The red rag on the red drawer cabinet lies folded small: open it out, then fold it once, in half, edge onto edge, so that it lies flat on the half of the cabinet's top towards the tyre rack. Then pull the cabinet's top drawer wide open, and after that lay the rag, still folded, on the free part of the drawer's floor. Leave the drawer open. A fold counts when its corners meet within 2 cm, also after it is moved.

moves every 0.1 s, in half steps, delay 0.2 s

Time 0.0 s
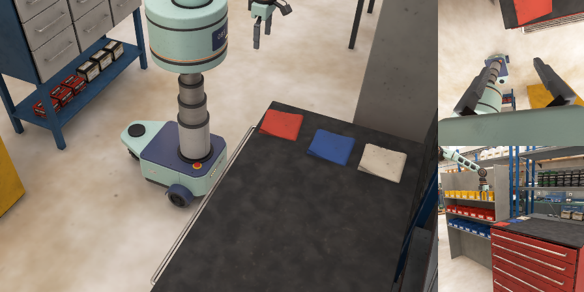C544 R531697566500600500456500410080e501598647

hold
R500504500
R500516500e500518500
R500536500e500536500
R499556502e501552498
R499566502e503560497
R500566500e501560498
R500562500e501560498
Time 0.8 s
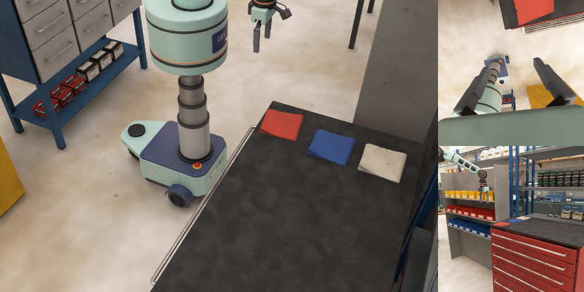C544 R531703566500600500456500410080e501604647

R500558500e500558500
R500556500e500558500
R499550502e497556503
R500536500e496548505
hold
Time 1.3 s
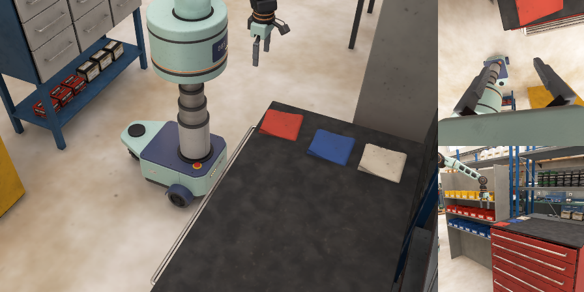C544 R531715566500600500456500410080e501616646

R500506500
hold
hold
R501506493500516500495
R502508481500532500487
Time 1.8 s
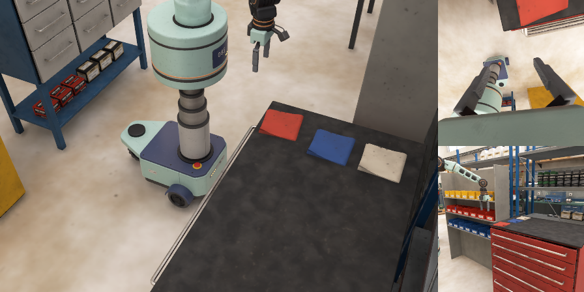C544 R531718566500600500456500410080e501619647

R505514465500556500500
R507518454500572500479
R508522447500584500500
R510522444500590500492
R510522444500590500500
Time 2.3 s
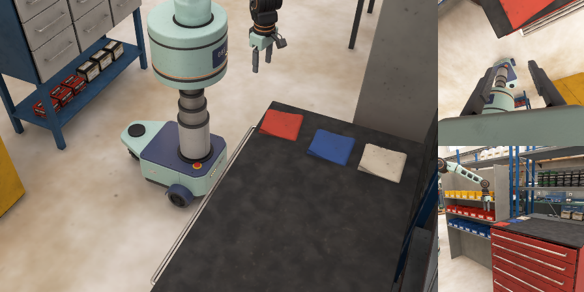C544 R532720561500600500433500426059e504622644

R510522444500592500491
R510522444500592500500
R510524444500592500492
R511524446500592500500
R511530449499588502496
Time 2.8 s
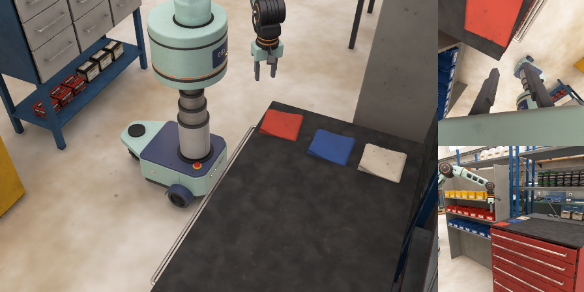C544 R534725550500600500403500478038e511631636

R508546455497576500500
R508564462498560499500
R503576474498538499500
R501574486
R499554494
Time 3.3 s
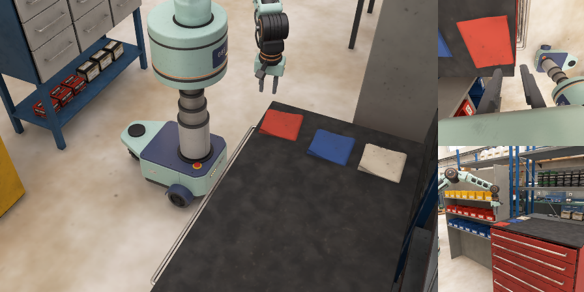C544 R536733541500600500404500529030e517641629

R500530500
hold
hold
hold
hold
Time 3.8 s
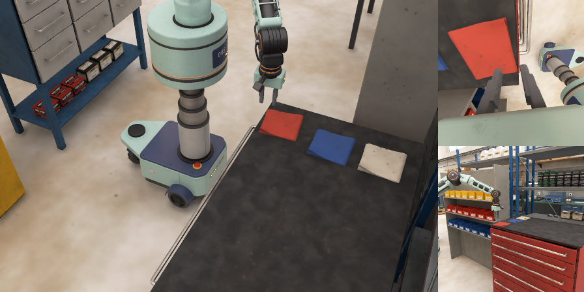C544 R536742540500600500406500534030e519646626

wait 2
R494518495502500501500
R493538489500498503497
R490560484502498504497
R491570482
R491562485500498503500
R492552491
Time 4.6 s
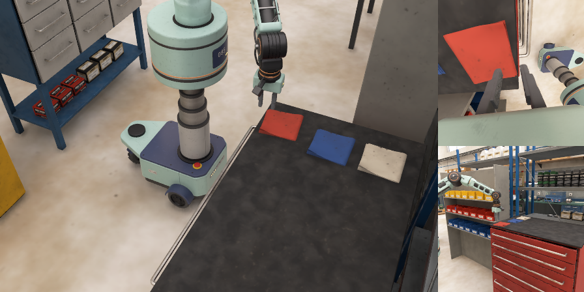C544 R535747538499600501406499534027e520651623

R495540493
R497532497
R498520499
hold
hold
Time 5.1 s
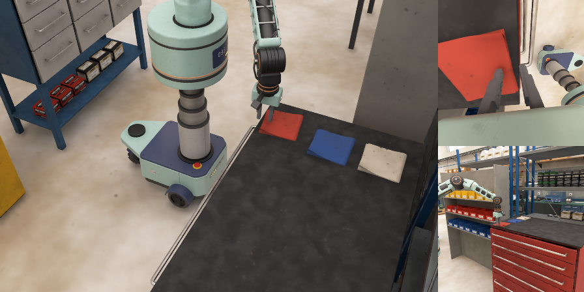C544 R534756537498600501406498533027e520655620

hold
R496502502502500501503
R499504502
hold
R503502500500500500500
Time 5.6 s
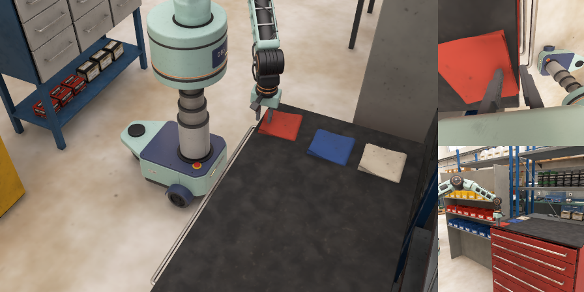C544 R533757537498600500406498533026e520656620

R504502501500500500503
R504504501
hold
R499504502
hold
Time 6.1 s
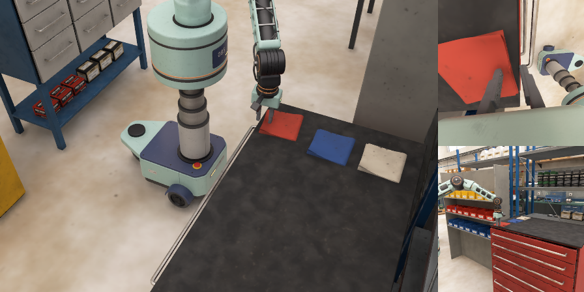C544 R534757536498600501406498533028e520656620

hold
R503506500500500500492
R506508499500500500484
R510510498
R511510496502500501482
R510506498
R507502498500500500497
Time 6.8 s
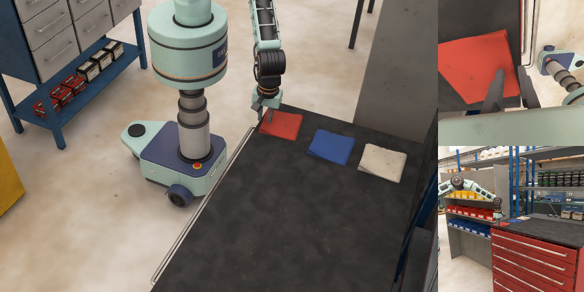C544 R534758536498600501406498533013e520657620

R506504499
R504502498500500500505
R504502498
R503502500500500500495
hold
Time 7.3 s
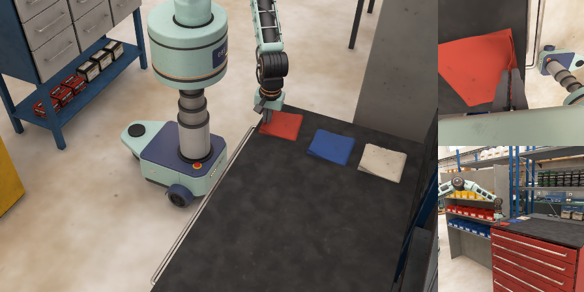C544 R536759536498600501406497533003e521658619

hold
hold
hold
hold
R503490500
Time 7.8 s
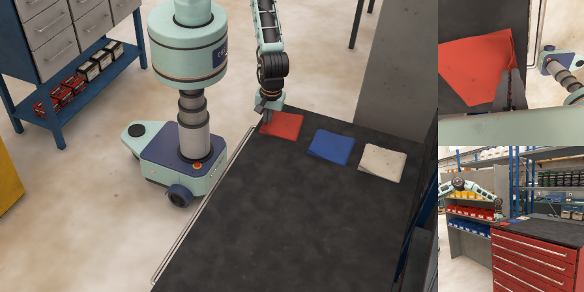C544 R536759536498600501406497533002e521659619

R507472498
R512454495
R515444494
R512450495
R508466496
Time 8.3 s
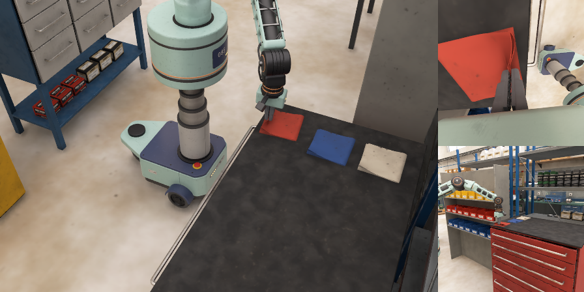C544 R537755535498600501406497533002e521658619

hold
hold
hold
hold
R511478496500500497500
R525454492497502495500
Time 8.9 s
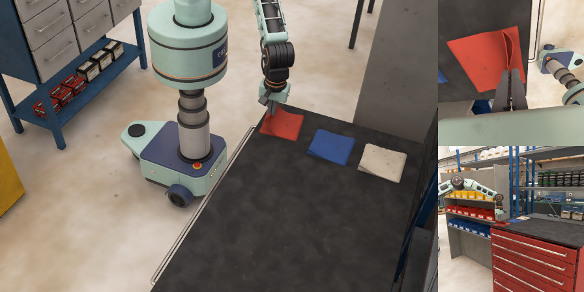C544 R539750535498600501406497533002e521656620

R545420483496502492500
R558396477495504488500
R569380474496504486500
R574372470496504483500
R581370474492504478500
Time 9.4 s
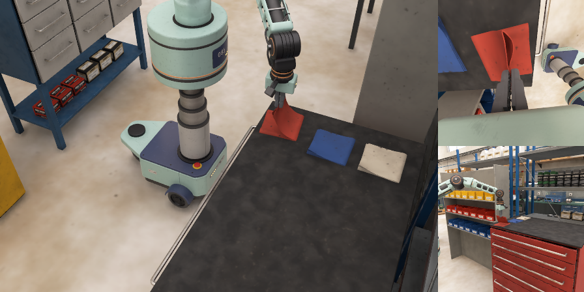C544 R547736531503600499406503535002e520655621

R587372473489504473500
R593374475487504466500
R598376475483504460500
R606384476484504456500
R610394477483504455500
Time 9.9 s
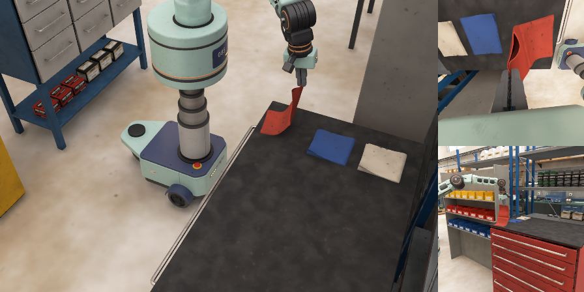C544 R563712526520598492409522536002e517654619

R610414477483504455500
R610438474481502453500
R611458475481502453500
R610472474482500456500
R600482476483500460500
